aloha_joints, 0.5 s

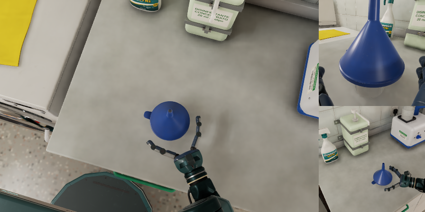R joints 86 -35 91 84 89 87 -91, 428 -216 974, 76 65 -5, 65 -75 11, 106, tips 0 -78 112, 10 75 115, -10 75 115. Torso joints 830. Camera 267 -211 1875, 23 6 -97, 28 -96 1
[1.495, -0.617, 1.586, 1.470, 1.555, 1.517, -1.597, 1.00, 0.000, -0.078, 0.112, 0.010, 0.075, 0.115, -0.010, 0.075, 0.115, 0.830]

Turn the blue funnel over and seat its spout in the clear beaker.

[1.448, -0.631, 1.591, 1.478, 1.617, 1.512, -1.611, 1.00, 0.000, -0.079, 0.113, 0.010, 0.078, 0.113, -0.010, 0.078, 0.113, 0.830]
